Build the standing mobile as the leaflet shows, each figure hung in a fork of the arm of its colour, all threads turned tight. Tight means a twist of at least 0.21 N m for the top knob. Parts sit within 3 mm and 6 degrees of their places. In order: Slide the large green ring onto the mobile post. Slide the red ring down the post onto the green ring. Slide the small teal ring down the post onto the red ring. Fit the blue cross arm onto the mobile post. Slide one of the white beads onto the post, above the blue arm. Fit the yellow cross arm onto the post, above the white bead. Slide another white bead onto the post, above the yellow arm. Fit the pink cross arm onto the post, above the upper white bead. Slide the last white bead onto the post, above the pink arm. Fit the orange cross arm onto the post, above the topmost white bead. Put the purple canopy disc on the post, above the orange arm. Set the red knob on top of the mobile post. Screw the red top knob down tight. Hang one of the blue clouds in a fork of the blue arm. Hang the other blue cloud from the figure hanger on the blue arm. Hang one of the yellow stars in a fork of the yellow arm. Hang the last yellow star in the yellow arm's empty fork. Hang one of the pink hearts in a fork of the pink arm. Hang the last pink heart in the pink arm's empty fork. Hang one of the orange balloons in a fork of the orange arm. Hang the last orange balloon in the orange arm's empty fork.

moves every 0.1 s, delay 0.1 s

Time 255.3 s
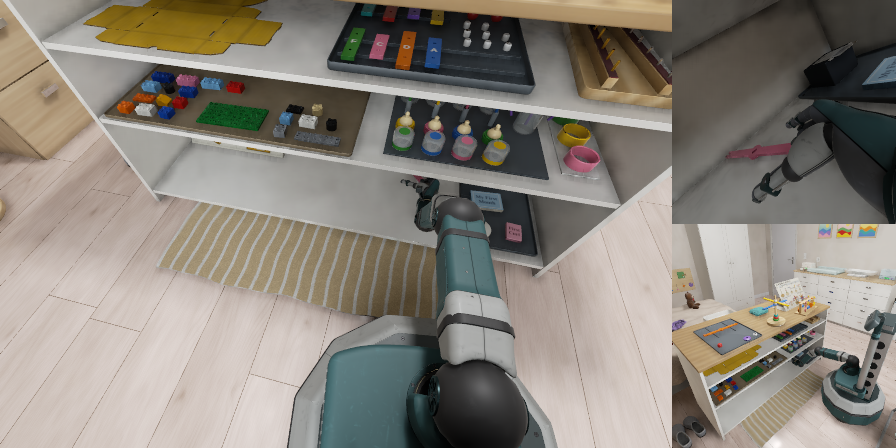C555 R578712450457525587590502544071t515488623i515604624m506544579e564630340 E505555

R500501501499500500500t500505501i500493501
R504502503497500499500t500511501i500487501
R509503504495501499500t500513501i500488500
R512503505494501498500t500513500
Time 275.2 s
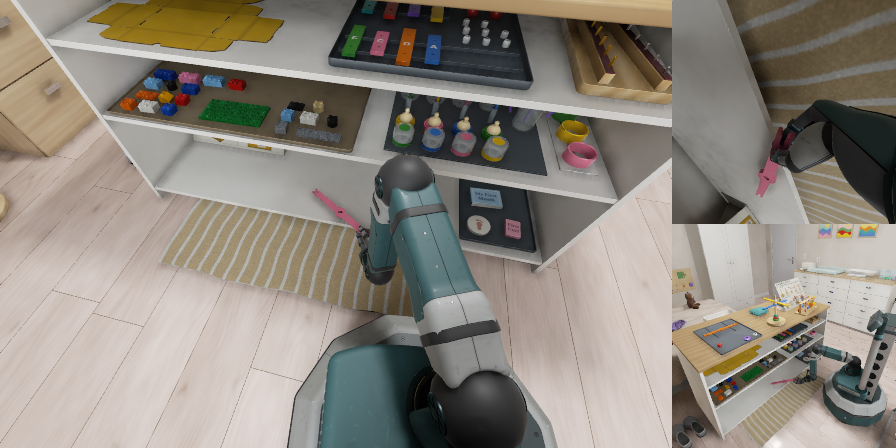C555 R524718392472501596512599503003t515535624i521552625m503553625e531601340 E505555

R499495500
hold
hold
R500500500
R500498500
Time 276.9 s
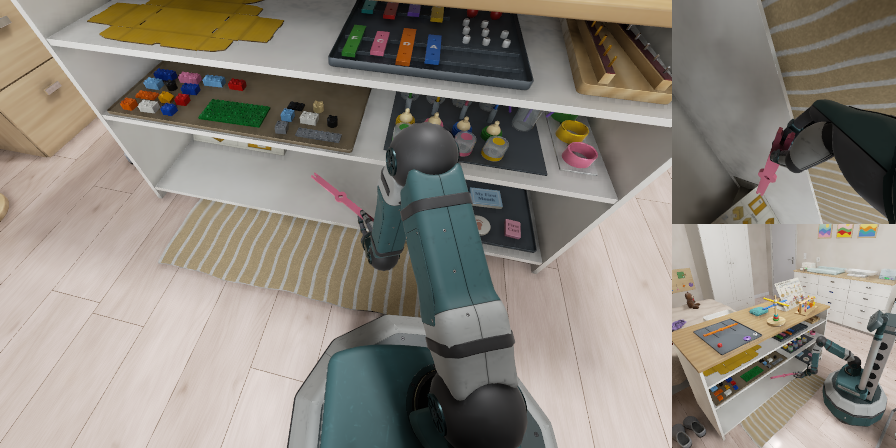C555 R523696392472501596512599503003t515535624i521552625m504554625e533579332 E505555

hold
B500500504
B501500511
B501500520
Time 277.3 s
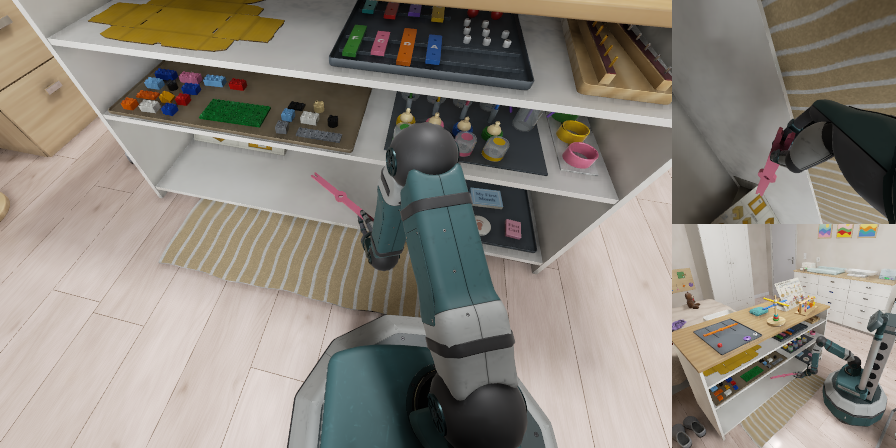C555 R523696392472501596512599503003t515535624i521552625m504554625e533579332 E505555

B502500529
B502500537
R499500500 B503500544
B503500551
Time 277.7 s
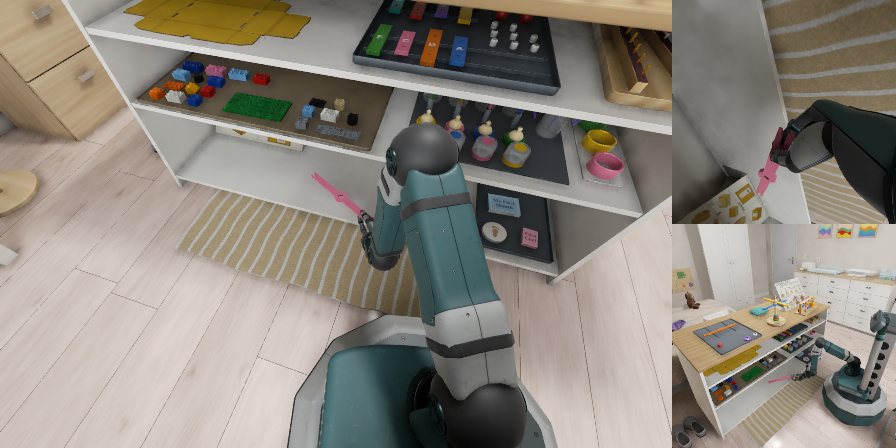C555 R523696392472501596512599503003t515535624i521552625m504554625e534579332 E505555

B504500557
B504500564
R499500500 B505500569
B505500575
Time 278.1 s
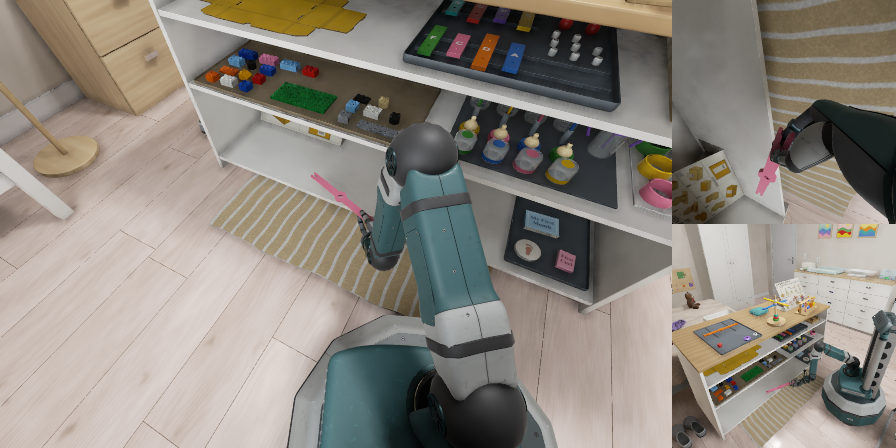C555 R523696392471501596512599503003t515535624i521552625m504554625e535579332 E505555

R499500500500500500500 B505500578
B505500583
B506500586
B506500588
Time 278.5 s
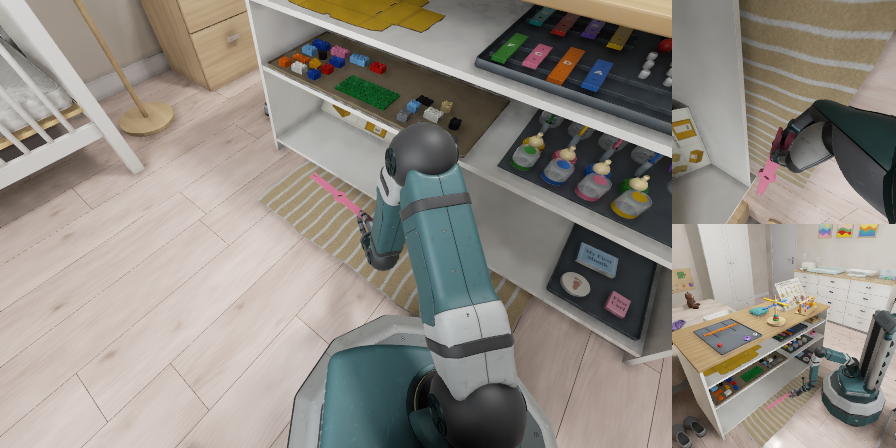C555 R523696392471501596512599503003t515535624i521552625m504554625e535579332 E505555

B506500588
B506500589
B506500589
B506500588
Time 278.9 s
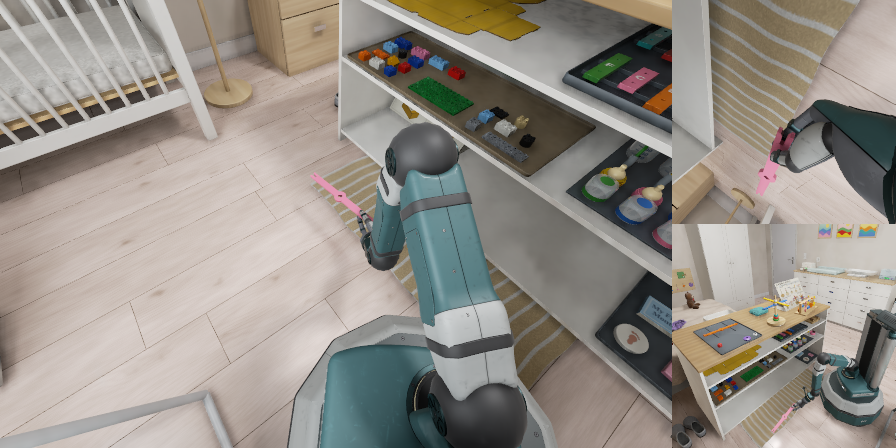C555 R523696392471501596512599503003t515535624i521552625m504554625e535579332 E505555

B506500586
Rt504521492 B506500583
B505500580
B505500575
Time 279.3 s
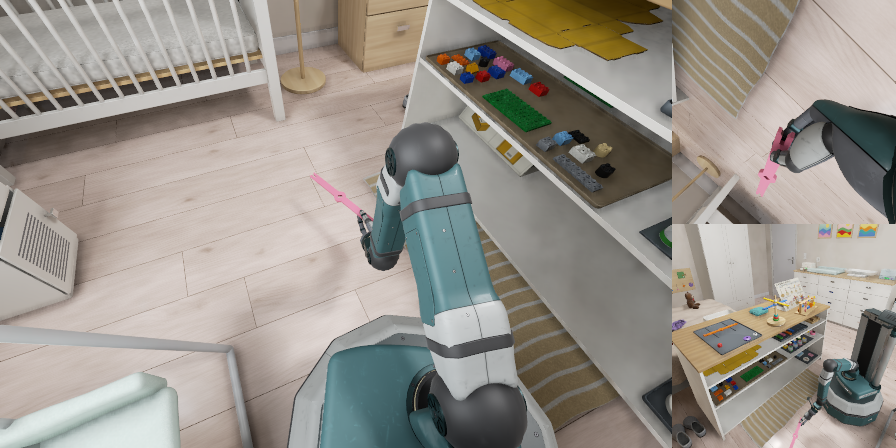C555 R523696392471501596512599503003t515535624i521552625m504554625e535579332 E505555

B505500570
B505500564
B504500558
B503500551
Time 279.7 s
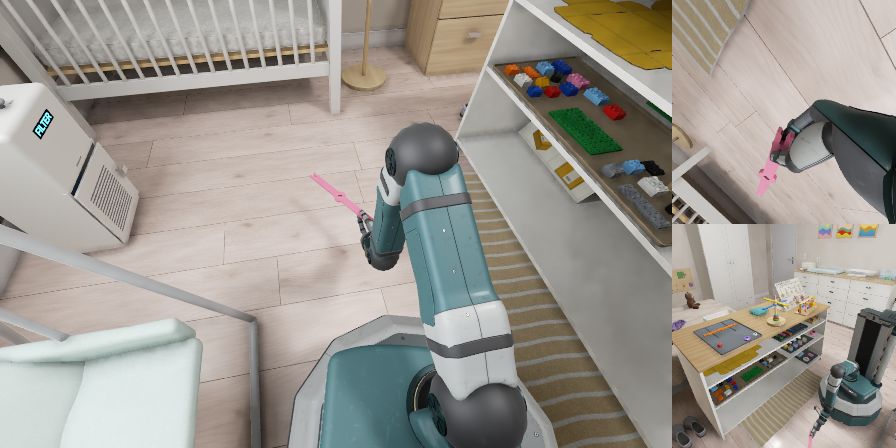C555 R523696392471501596512599503003t515535624i521552625m504553625e534579332 E505555

B503500544
R500500500 B503500536
R501500500 B502500529
B501500520
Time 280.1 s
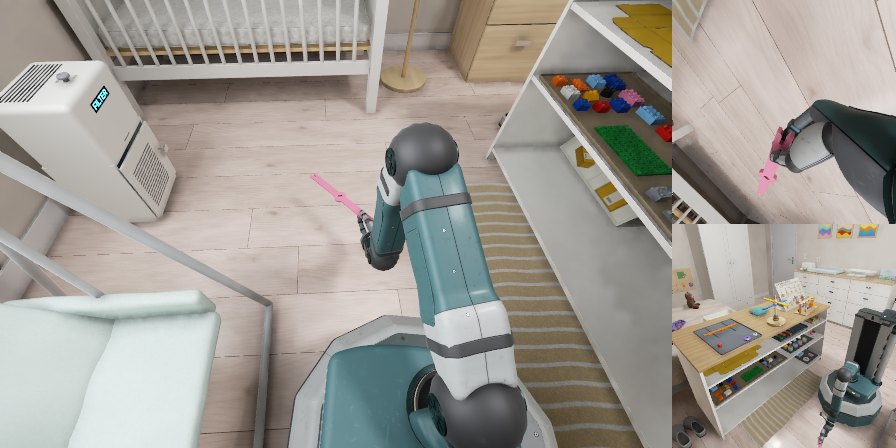C555 R523696392471501596512599503003t515535624i521552625m504553625e533579332 E505555

B501500511
hold
R500499500
hold
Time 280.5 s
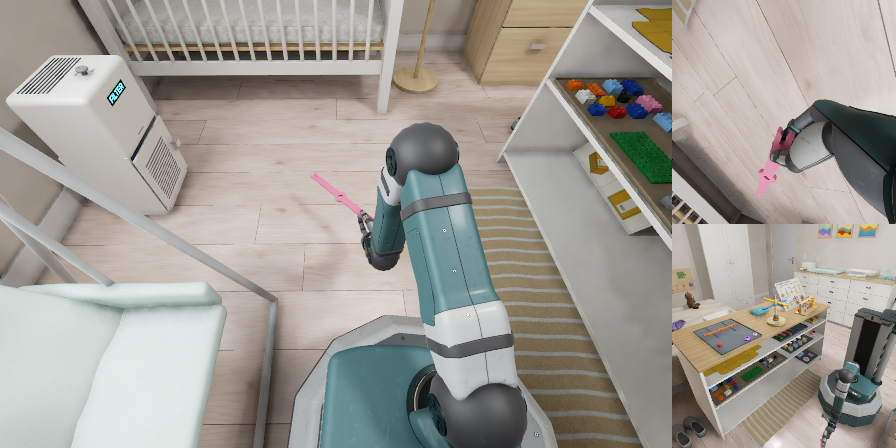C555 R523696392472501596512599503003t515535624i521552625m504553625e533579332 E505555

hold
hold
R503494500502498497500
R506487500504496493500
R510480500505495489500
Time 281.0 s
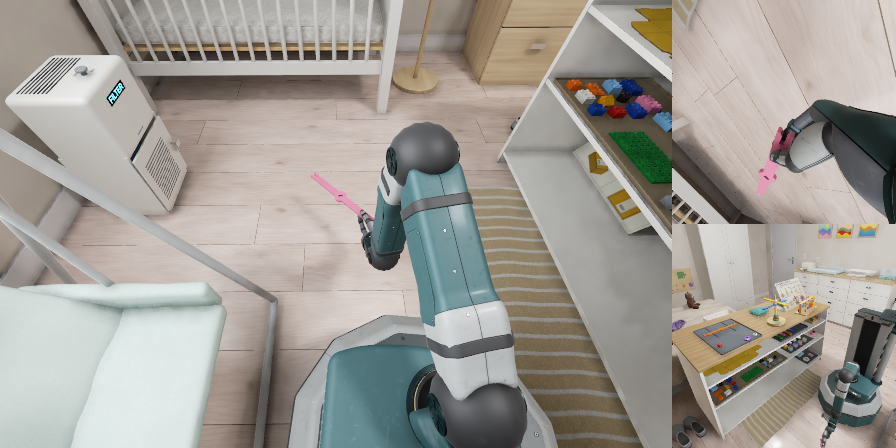C555 R524695392471500596514599504003t515535624i521552625m504553625e533579332 E505555

R513475500506494487500
R515472501507493485500
R514472500507493484500
R514472500507494484500
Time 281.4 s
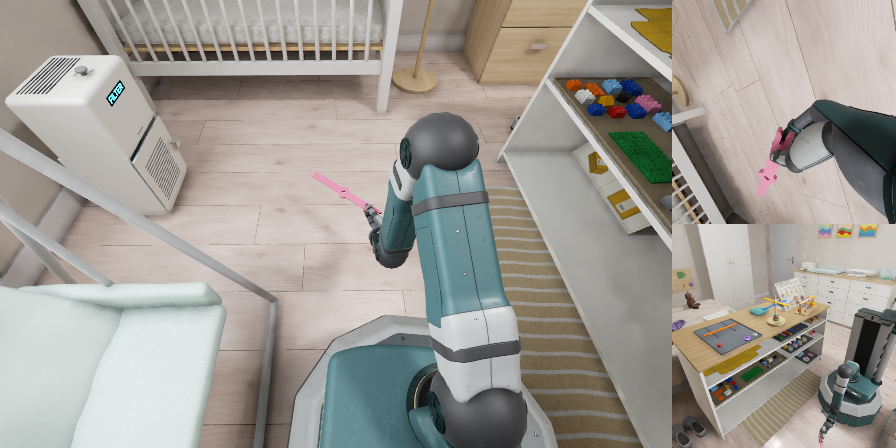C555 R528686392462499593530594513003t515535624i521552625m504553625e537572329 E505555

R514472501507494484500
R514472501507494484500
R514472500507494484500
R514472500506495484500
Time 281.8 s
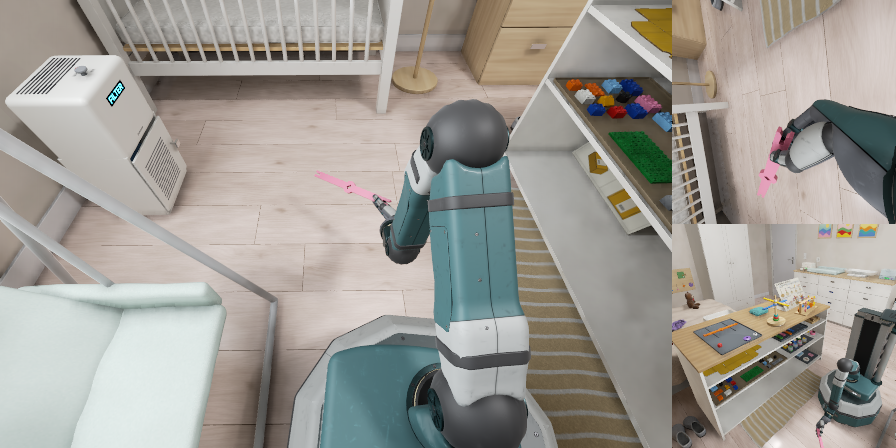C555 R533674392454500589549583525003t515535624i521552625m504553625e541565324 E505555

R514472501506495484500
R513472501506495483500
R513473500505496483500
R513473499505496484500
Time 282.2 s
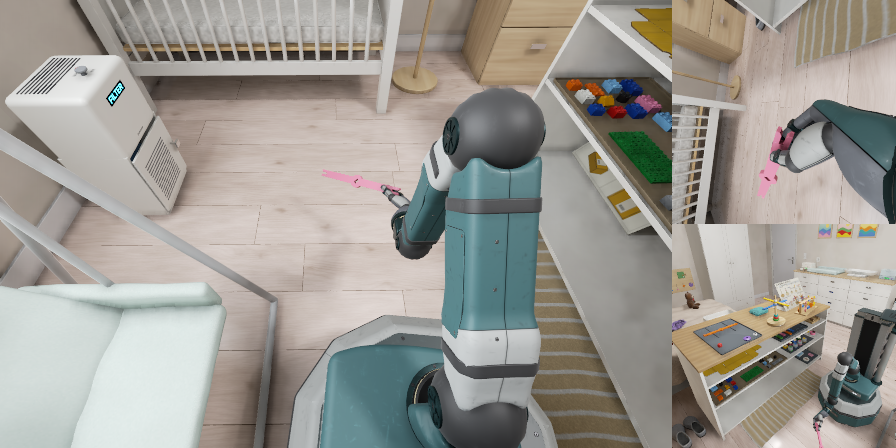C555 R538663392448505585565567536003t515535624i521552625m504553625e545557317 E505555

R513472500506496483500
R512473500506496483500
R512473500506497483500
R512472500506497483500
